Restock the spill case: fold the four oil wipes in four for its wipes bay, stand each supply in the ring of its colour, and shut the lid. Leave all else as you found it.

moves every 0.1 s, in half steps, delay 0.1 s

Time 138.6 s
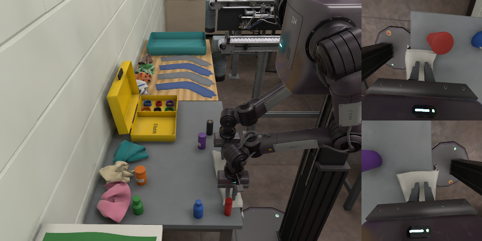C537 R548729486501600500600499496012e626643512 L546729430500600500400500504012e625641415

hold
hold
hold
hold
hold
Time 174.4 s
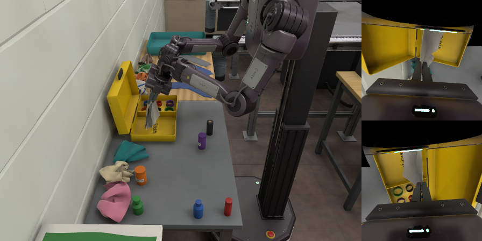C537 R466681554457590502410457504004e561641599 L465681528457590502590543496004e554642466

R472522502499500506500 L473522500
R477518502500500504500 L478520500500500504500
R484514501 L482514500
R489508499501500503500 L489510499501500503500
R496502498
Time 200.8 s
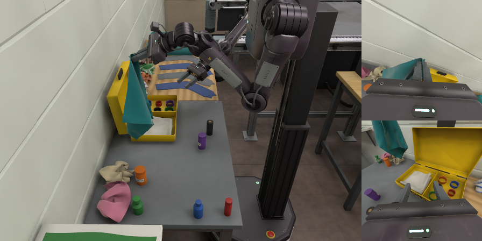C537 R501683573423542451446500584060e604609643 L456613500413545518499460592003e570646478

L513488509531486491500e482496500
L514490512531486491500e481496497
L517490511531486491500e480498494
L518490509531486491500e478496495
L515490510531486491500e478496495
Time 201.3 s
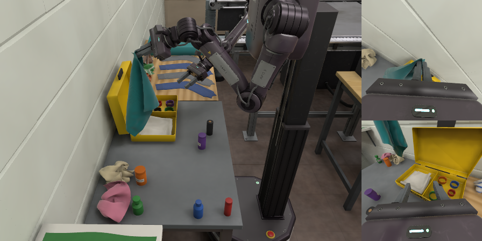C537 R501683573423542451446500584060e604609643 L460611504414546520483436575003e566645477

L514490512531486491500e479496494
L516492513531486491500e477494493
L516494513531486491500e477494493
L518494514531486491500e476494485
L518494514531486491500e476494477
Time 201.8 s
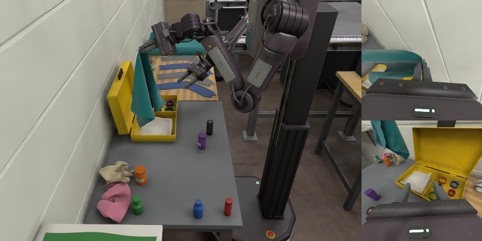C537 R501683573423542451446500584060e604609643 L463609507415547523470420552003e560644475

L517496511531488491500e480494474
L517496511529488492500e482496477
L515496510523490494500e485494481
L512494508518492496500e491496487
L509496505513494496500e495498493
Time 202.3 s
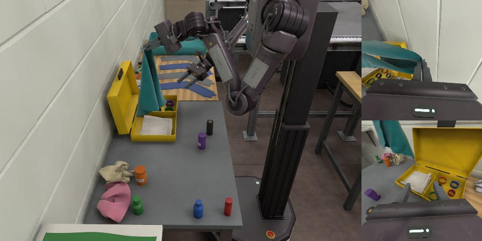C537 R501683573423542451446500584060e604609643 L467608512415547525457412521003e555642468

Le498500499
L504498500
hold
hold
hold
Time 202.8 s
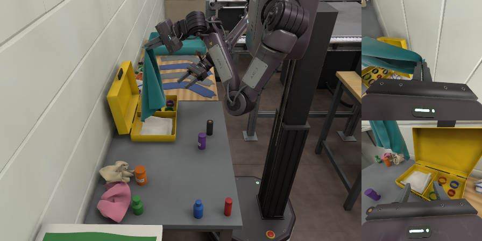C537 R501683573423542451446500584060e604609643 L468608513416547526455412514003e553641465

B498503500
B494511500
L505498494502500501500 B489522500
Le506504510 B483532499
B478540499
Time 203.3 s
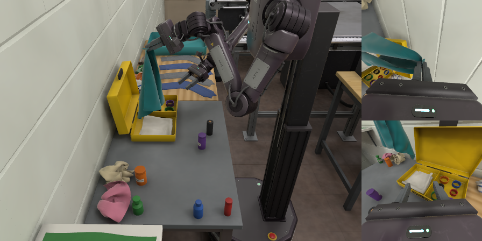C537 R503683570424542451446500584060e607609638 L469608509416547526455412515003e557642462

B475547500
B473552500
B471555499
B470556499
B471556499
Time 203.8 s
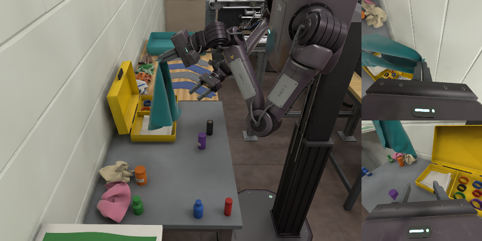C537 R515683544423542452447500584060e620609611 L482608484416547526455412514003e569642434

B472553499
B474549499
L502498501 B477542500
B481535500
B486526500
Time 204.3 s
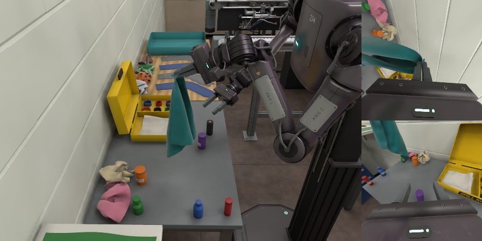C537 R531683513423542452447500585060e634609583 L497608452416547527455412514003e583642406

B492516499
B497506500
hold
hold
hold
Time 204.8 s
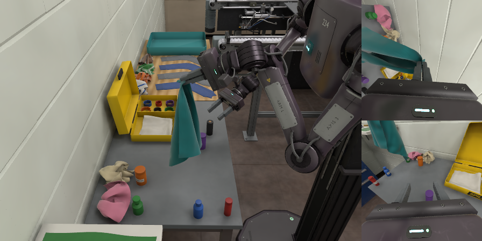C537 R534683505423542452447500585060e638609574 L501608444416547527455412514003e587642399

hold
hold
hold
hold
hold
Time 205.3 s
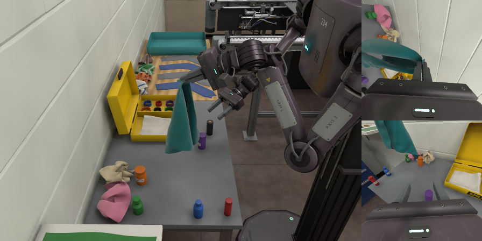C537 R535683505423542452447500585060e638609575 L501608444416547527455412514003e587642398

hold
hold
hold
hold
hold
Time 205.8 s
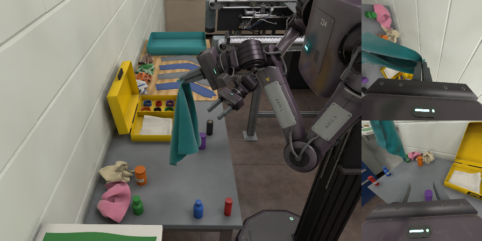C537 R535683505423542452447500585060e638609575 L501608445416547527455412514003e587642398

hold
hold
hold
hold
hold
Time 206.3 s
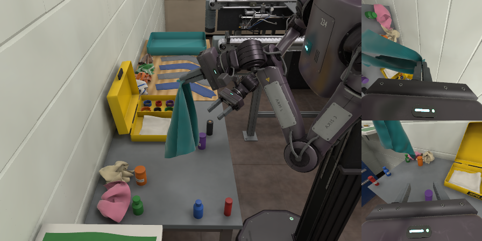C537 R535683505423542452447500585060e638609575 L501608445416547527455412514003e587642398

hold
hold
hold
hold
hold
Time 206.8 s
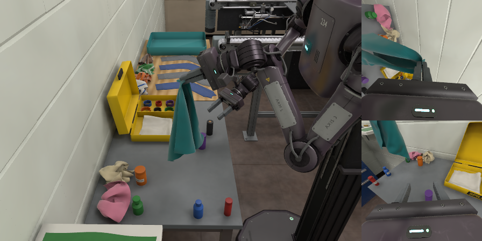C537 R535683505423542452447500585060e638609575 L501608445416547527455412514003e587642398

hold
hold
hold
hold
hold
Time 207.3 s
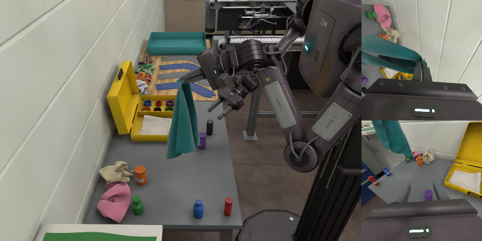C537 R535683505423542452447500585060e638609575 L501608445416547527455412514003e587642398

hold
hold
hold
hold
hold
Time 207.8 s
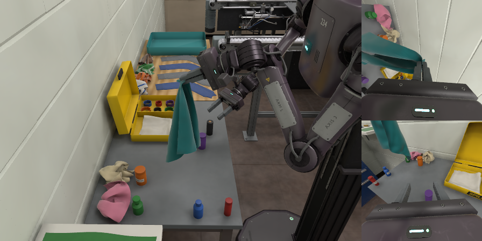C537 R535683505423542452447500585060e638609575 L501608445416547527455412514003e587642398

hold
hold
hold
hold
hold
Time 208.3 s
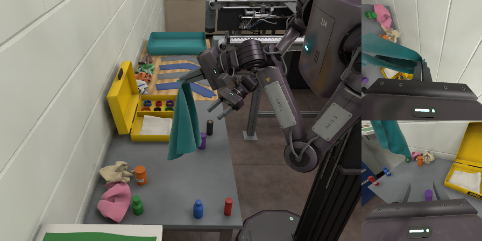C537 R535683505423542452447500585060e638609575 L501608445416547527455412514003e587642398

hold
hold
hold
hold
hold
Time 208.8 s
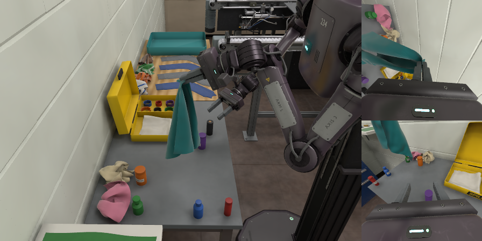C537 R535683505423542452447500585060e638609575 L501608445416547527455412514003e587642398

hold
hold
hold
hold
hold
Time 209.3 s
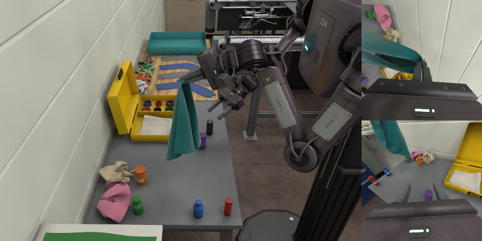C537 R535683505423542452447500585060e638609575 L501608445416547527455412514003e587642398

hold
hold
hold
hold
hold
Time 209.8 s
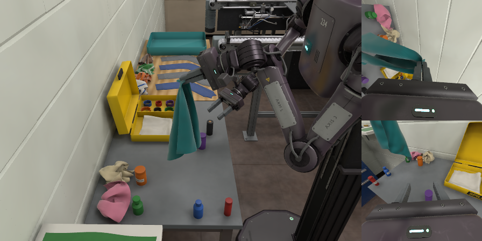C537 R535683505423542452447500585060e638609575 L501608445416547527455412514003e587642398

hold
hold
hold
hold
hold
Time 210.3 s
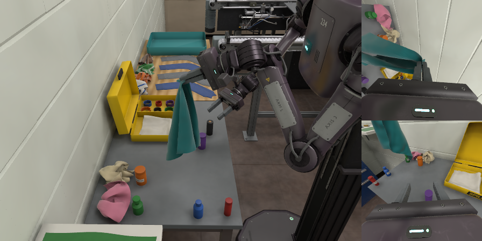C537 R535683505423542452447500585060e638609575 L501608445416547527455412514003e587642398

hold
hold
hold
hold
hold
hold
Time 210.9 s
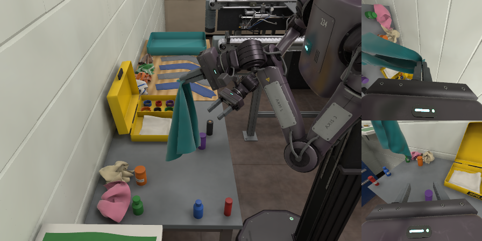C537 R535683505423542452447500585060e638609575 L501608445416547527455412514003e587642398

hold
hold
hold
hold
hold
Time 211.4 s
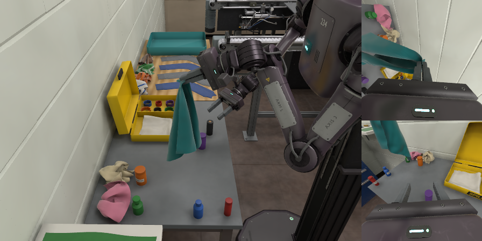C537 R535683505423542452447500585060e638609575 L501608445416547527455412514003e587642398

hold
hold
hold
hold
hold
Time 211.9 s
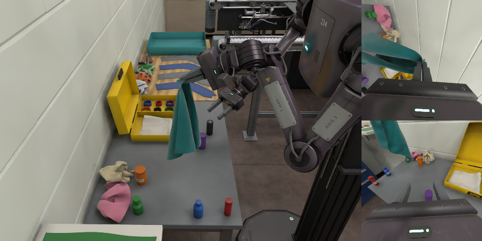C537 R535683505423542452447500585060e638609575 L501608445416547527455412514003e587642398

hold
hold
hold
hold
hold
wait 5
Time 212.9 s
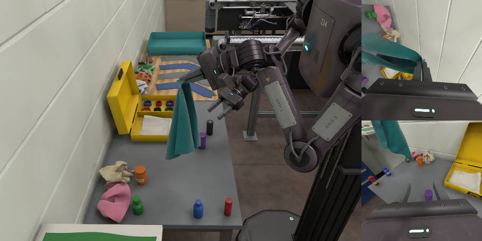C537 R535683505423542452447500585060e638609575 L501608445416547527455412514003e587642398

hold
hold
hold
hold
hold
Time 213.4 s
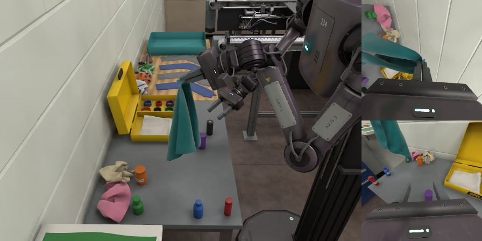C537 R535683505423542452447500585060e638609575 L501608445416547527455412514003e587642398

hold
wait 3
R500496491499494502497
R497492485495488504492
R491486478495482506500
R490484470494476508486
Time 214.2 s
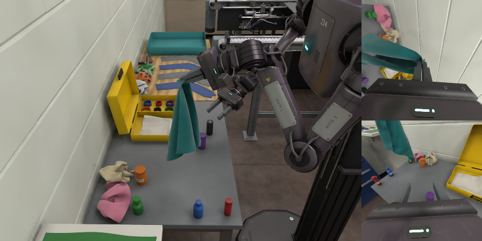C537 R534682503426539446442501581060e637609575 L501608445416547527455412514003e587642398

R490484468494474508500
R490484466492474507495
R489482465492474507500
R489482465494476508500
R491482461494478508500
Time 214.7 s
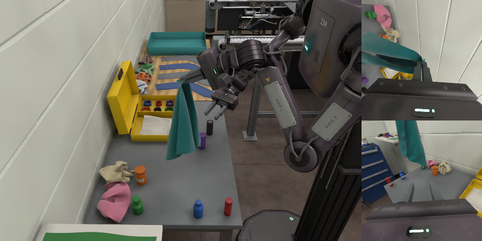C537 R530678495438530427424500565041e630612574 L501608445416547527455412514003e587642398

R489482461493480505496
R487480460494482504500
R488480458494482504500
R489482456494482504500
R486480452494484504497
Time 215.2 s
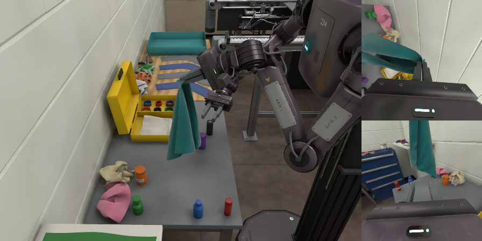C537 R526673484452522415413500550037e622618571 L501608445416547527455412514003e587642398

R487480451494484504500
R487478451494482504500
R489480456495484502500
R490484459496488503500
R494486468496490503500
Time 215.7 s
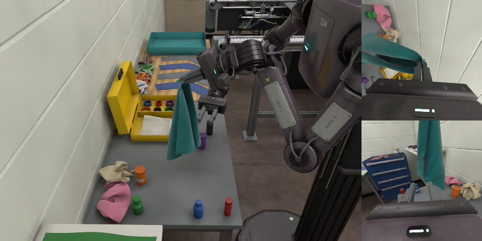C537 R522668471465515408407501536034e611623566 L501608445416547527455412514003e587642398

R498490479497492501500
R499494488
hold
hold
R501498498
hold
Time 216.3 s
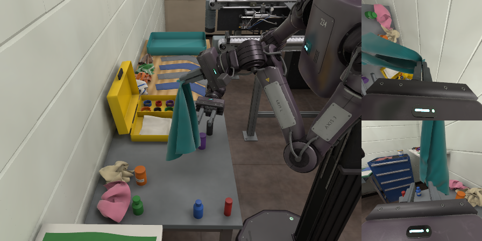C537 R521666467469514406405500532034e607625564 L501608445416547527455412514003e587642398

hold
R498502495502496501500
R494502490502492501500
R490504484500490500500
R489506481500488500500
R490506479500486500500
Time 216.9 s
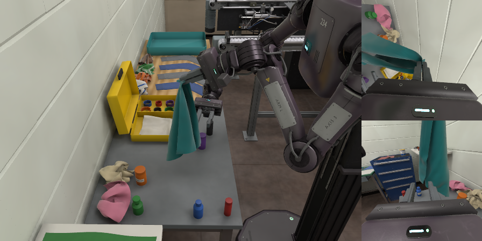C537 R519667466473514405404500527034e603625562 L501608445416547527455412514003e587642398

R490504479500484500500
R496504478502486501500
R498504477502488501500
R500502478
R498502477
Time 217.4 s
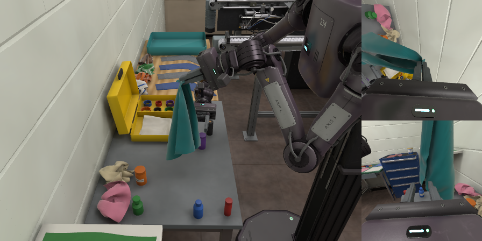C537 R517669460486514402401500514034e592625557 L501608445416547527455412514003e587642398

R498504477
R499502475
R498500477
R499500479
R502500483
